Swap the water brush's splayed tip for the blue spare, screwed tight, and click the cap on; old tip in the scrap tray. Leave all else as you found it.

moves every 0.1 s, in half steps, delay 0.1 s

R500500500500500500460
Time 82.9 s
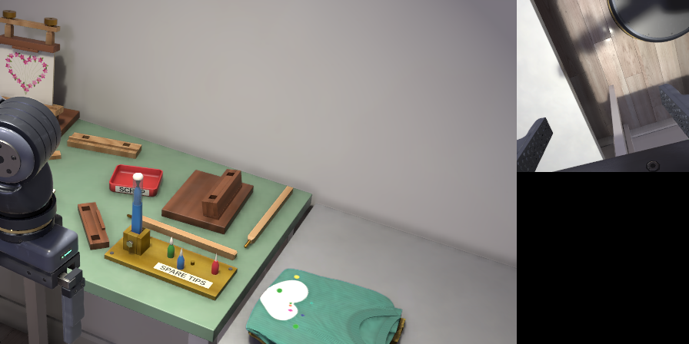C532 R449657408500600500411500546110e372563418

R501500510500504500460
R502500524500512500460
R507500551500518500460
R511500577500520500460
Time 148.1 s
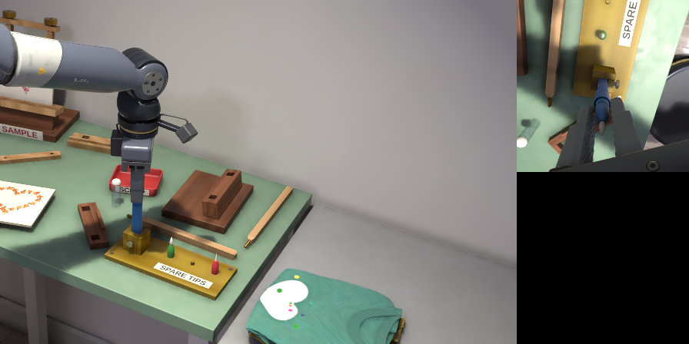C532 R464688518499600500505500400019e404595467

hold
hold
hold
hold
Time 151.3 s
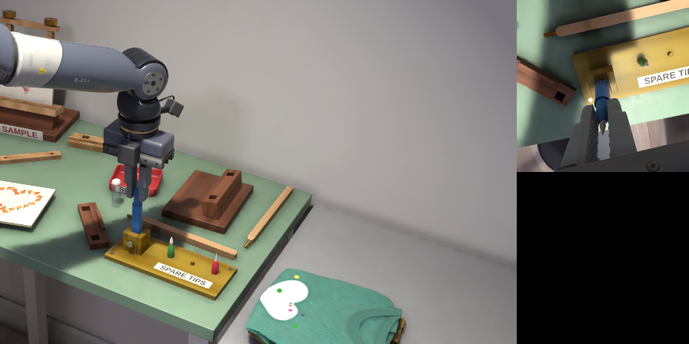C532 R464688518500600500585500447013e404595468

R498498498500524500500
hold
hold
R498498498500500500518
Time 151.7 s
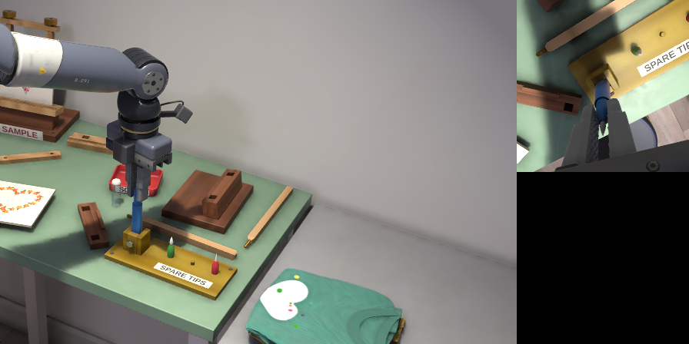C532 R464688518499600500578500438012e404596468

hold
hold
hold
hold
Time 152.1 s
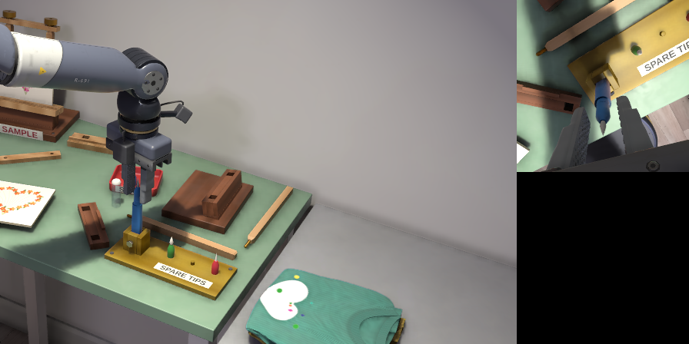C532 R464688518499600499579500438030e404596468

hold
R498484498
R498466498
R498446498
R498436500
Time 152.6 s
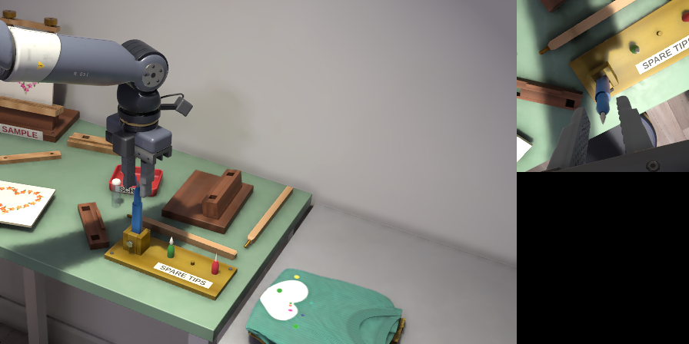C532 R464683518499600499579500438030e403594467

R493440512
R486458529500498500504
R474484554500494500500
R467504574500492500500
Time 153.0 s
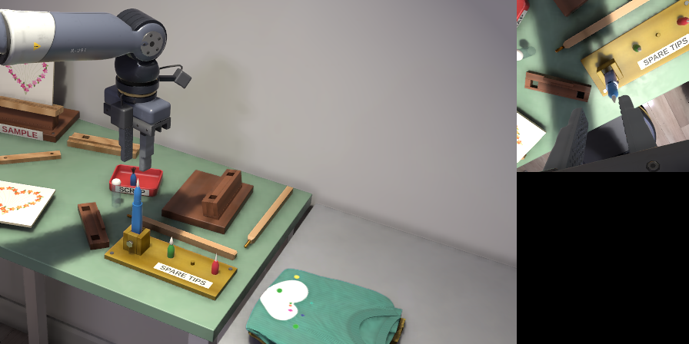C532 R462672522500600500579500439034e401592467

R464514584500492500500
R462514586502490500500
R462518586502488500500
R464526582500488500500
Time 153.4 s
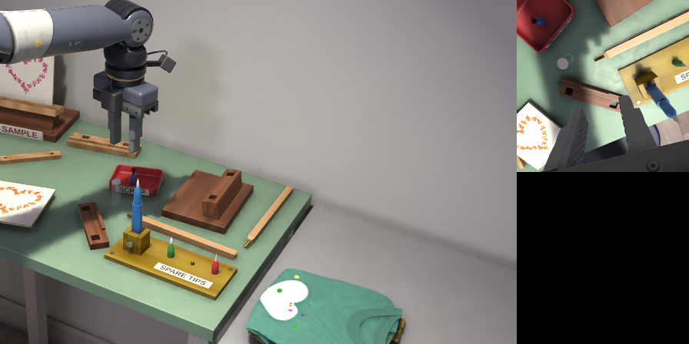C532 R453676543499600500584500446034e399602479

R471548566500490500500
R481570545502490500500
R491580521502490500500
R495584508500490500500
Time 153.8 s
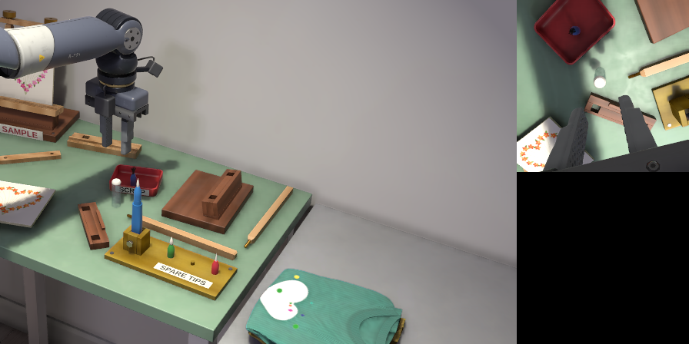C532 R449688553499600500588500452034e399611486

R498562500500490500500
R500538498502492500500
R500516498
R500506498
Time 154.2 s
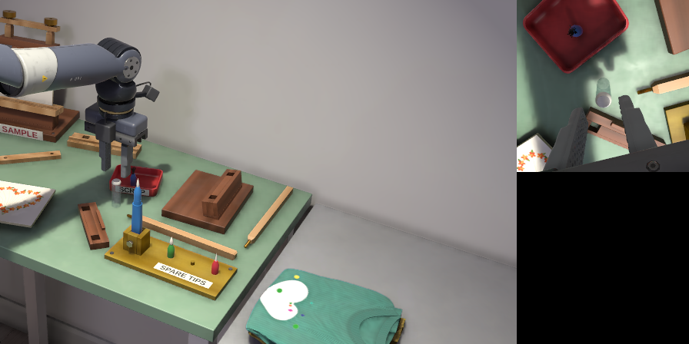C532 R449700554499600500590501457034e400616489

hold
hold
hold
R500512498
R500528498
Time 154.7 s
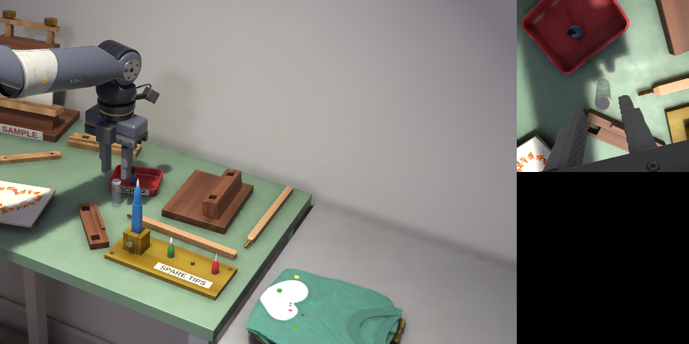C532 R449701554499600500590501457034e400617489

R500542498
R500546500
R498542500
R498532498
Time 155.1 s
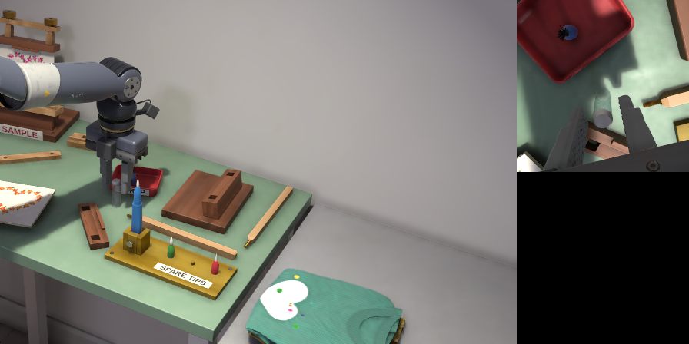C532 R449711554499600500590501457034e401622490

R500516498
R500506498
hold
R498498498500500498466
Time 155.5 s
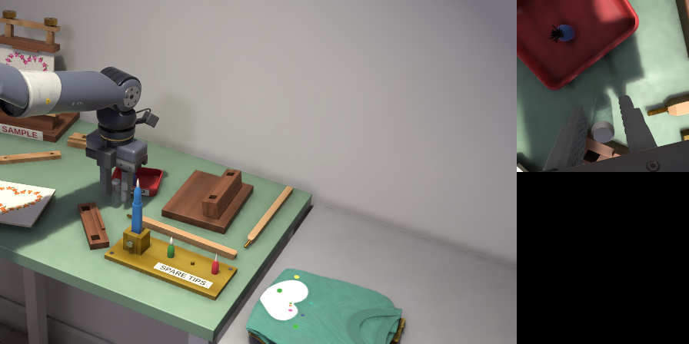C532 R449713554499600500590501457034e401623490

hold
R500498500500500500500
R500500498
hold
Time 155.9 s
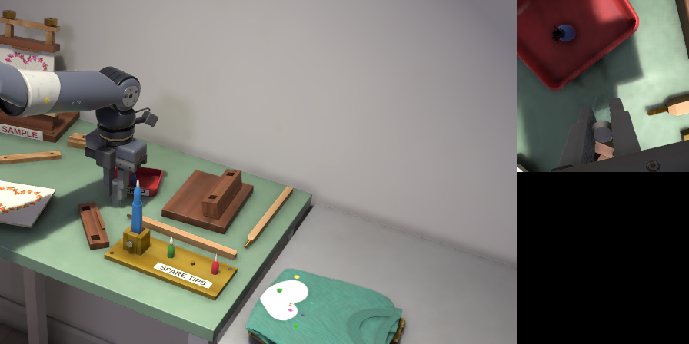C532 R449713554500600500590500457017e401623491

hold
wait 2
R500486498
R500470498
R498442498
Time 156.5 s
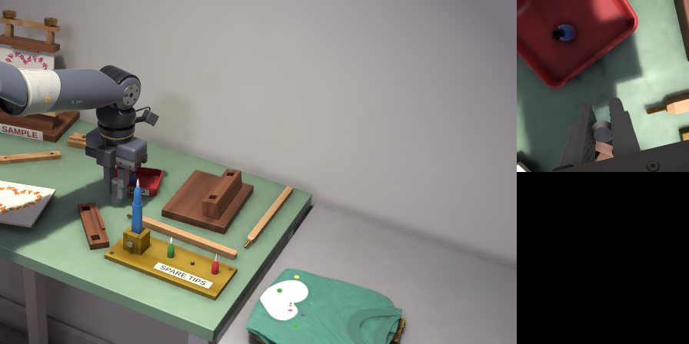C532 R449710554500600500590500457016e401622490

R498422498
R498404498
R498400498
R500398496
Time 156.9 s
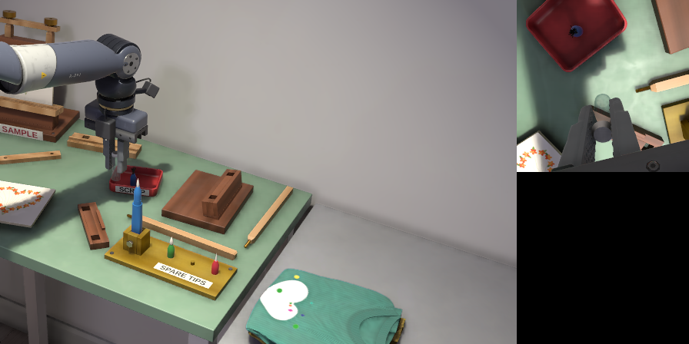C532 R449691554500600500590500457016e399613487

R501402490
R510410471
R519424449
R529448426
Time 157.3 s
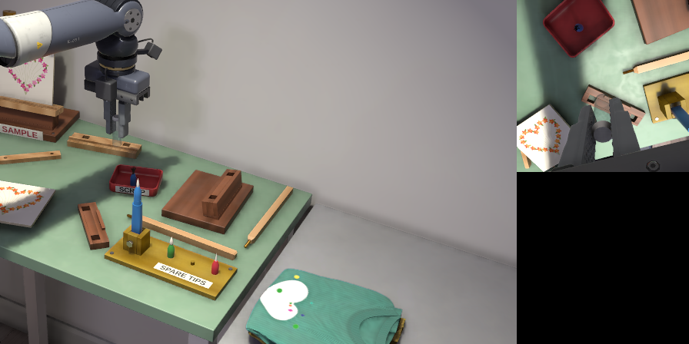C532 R451674550500600500590500457016e398607485

R534472412
R538486406
R538490406
R534492412
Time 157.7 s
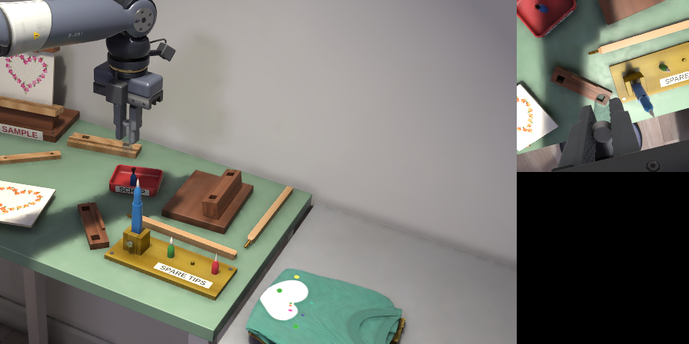C532 R458668532500600500590500457016e399596473

R529494424
R519504451
R510512475
R503512490
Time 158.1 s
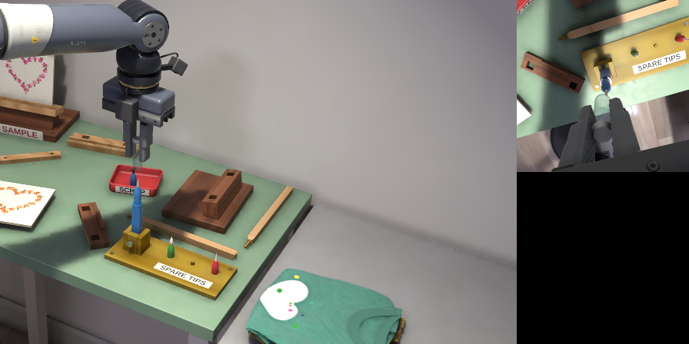C532 R464669518500600500590500457016e401590465

R500506496
hold
hold
hold
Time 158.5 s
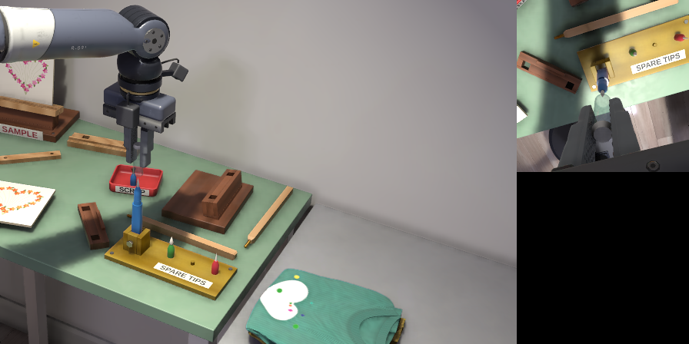C532 R464670518500600500590500457016e401590465

R498512498
R498526498
R498538498
R500540500
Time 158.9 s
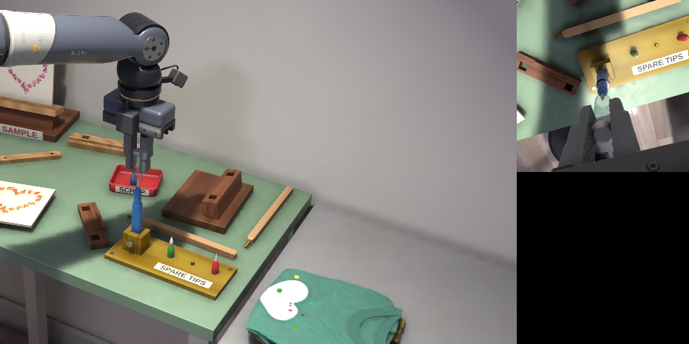C532 R464675518500600500590500457016e402592465

R500538500
R498536498
R498528498
R498518498
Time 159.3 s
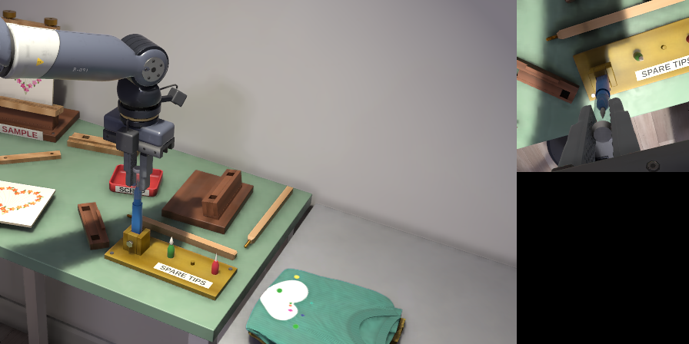C532 R464683518500600500590500457016e403593466

R498508498
hold
hold
R500504498
R500508498
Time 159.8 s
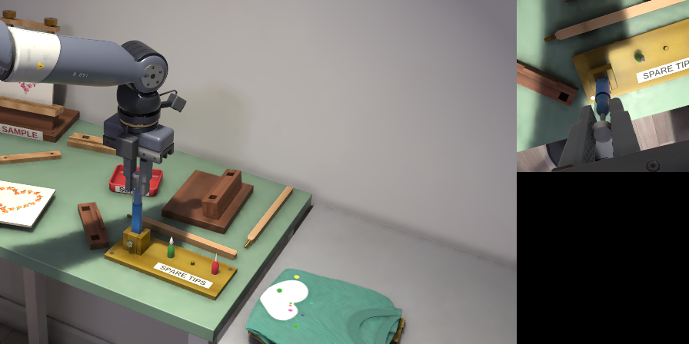C532 R464685518500600500590500457016e403594467

R498512498
R498518498
R498522498
R498526498
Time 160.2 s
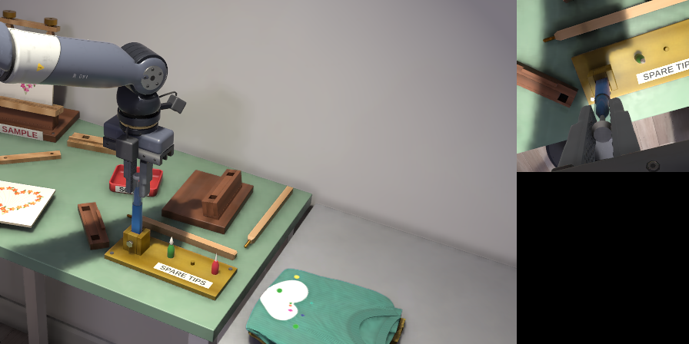C532 R464685518500600500590500457016e404594467

R498526498
hold
hold
R498516498
R498504498
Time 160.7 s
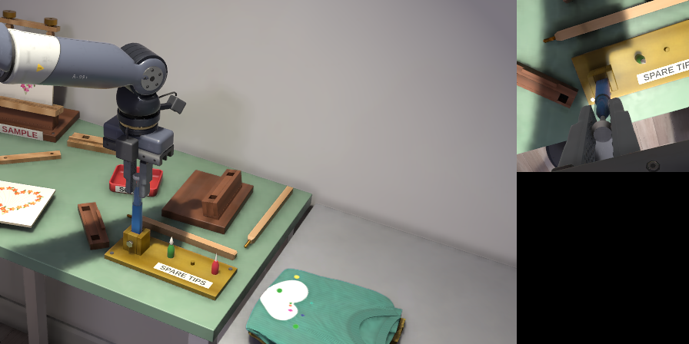C532 R464686518500600500590500457016e404595467

R498500498
R498496498
hold
hold
R498494498500500500520
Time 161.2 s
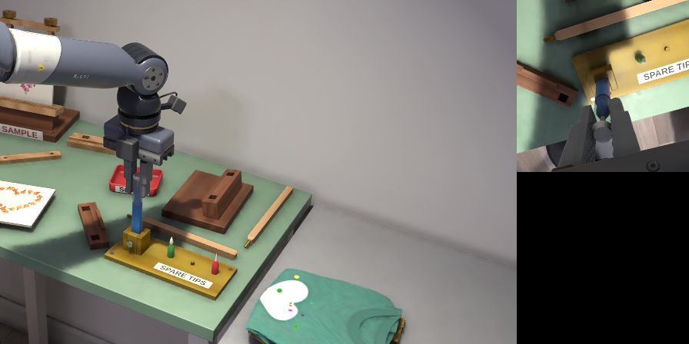C532 R464686518500600500590500457016e404595467

hold
R498496498
hold
hold
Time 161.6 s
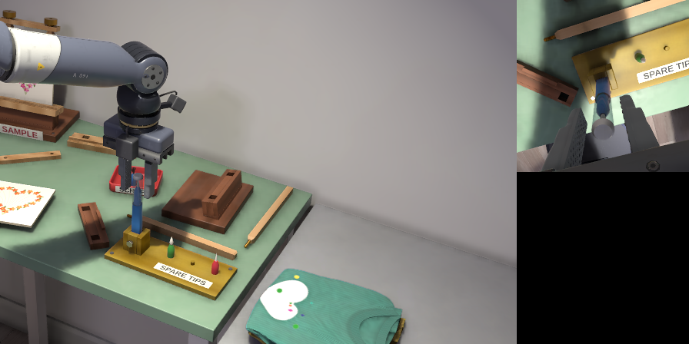C532 R464685518500600500590500457036e404594467

hold
R498492498
R498482498
R498466498
R498446498
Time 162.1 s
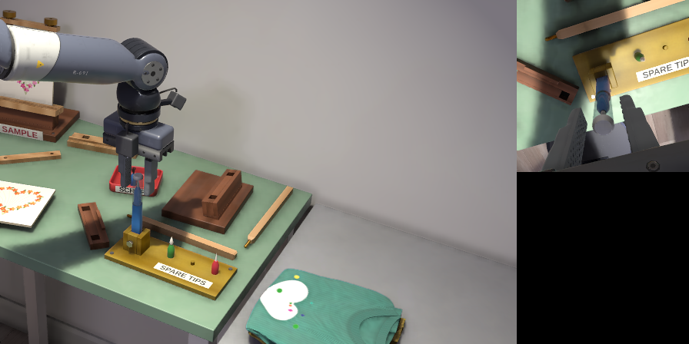C532 R464683518500600500590500457036e403594467

R498434498
R498432498
R498442498
R498460498
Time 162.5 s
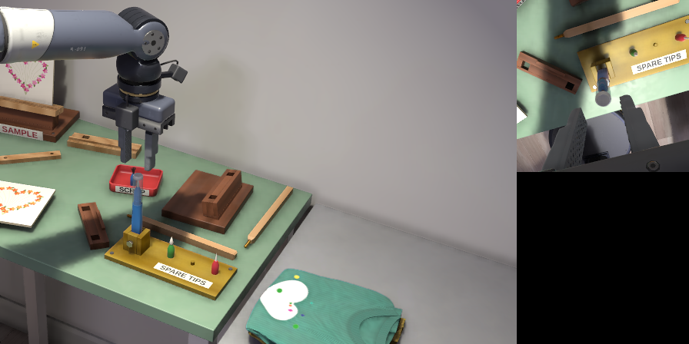C532 R464668518500600500590500457036e400590464

R498478498
R500488498
hold
hold
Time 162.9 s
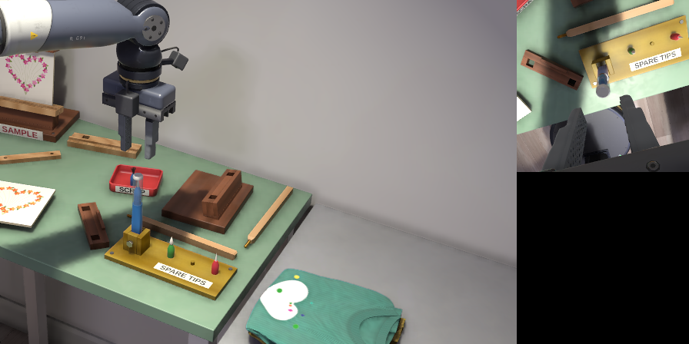C532 R464665518500600500590500457036e400589464

hold
hold
hold
hold
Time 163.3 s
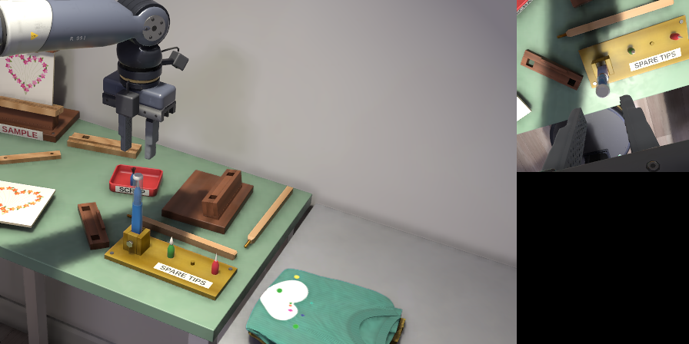C532 R464665518500600500590500457036e400589464

hold
hold
hold
hold
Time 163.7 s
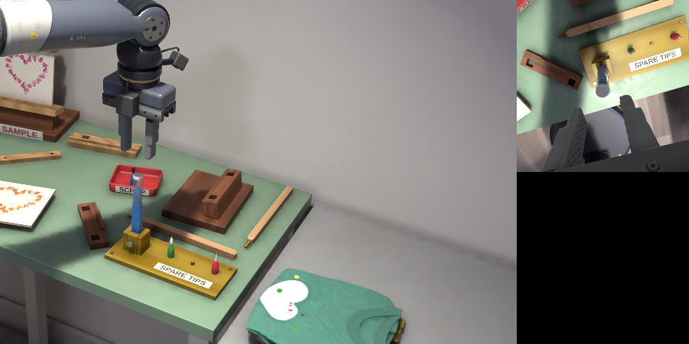C532 R464665518500600500590500457036e400589464

done
